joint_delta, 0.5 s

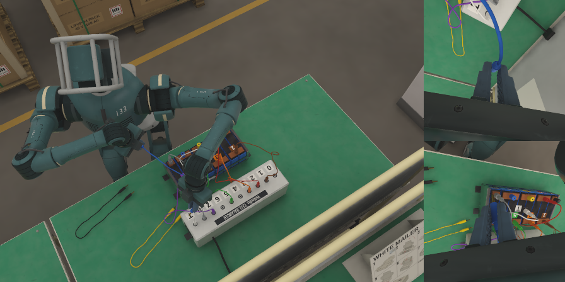R joints 112 2 -77 101 -54 83 -126, 233 114 319, -26 21 -94, -71 62 34, 10. L joints 139 54 -123 92 -63 80 -17, 503 296 340, 26 -15 -95, 74 67 9, 10. Torso joints 371. Base. Camera 934 371 1617, -47 1 -88, 10 99 -4

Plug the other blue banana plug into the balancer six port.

R499503500502500500500491 L499498500499500500501490 B477559526
